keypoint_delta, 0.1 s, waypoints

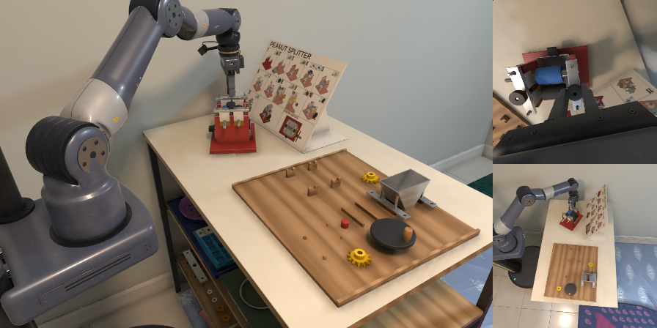R -65 418 1191, 0 100 1, -19 -1 98, 27. Base. Camera 1423, -2 51 86, 100 3 0

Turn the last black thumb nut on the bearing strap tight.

R500501500484500527513500474 B500500500
